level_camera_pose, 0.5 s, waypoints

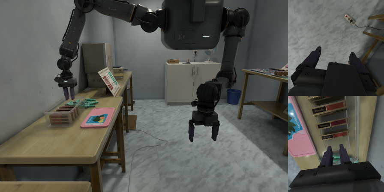R -468 300 972, 0 100 1, -100 0 -4, 25. L 257 394 643, 0 100 0, -100 0 -5, 94. Base. Camera 408, 0 29 96, 100 1 0
R383575493500600501400500496025 L564599411500600500400500495094 B500500500

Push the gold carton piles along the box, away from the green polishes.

R383593492500600500400500496062
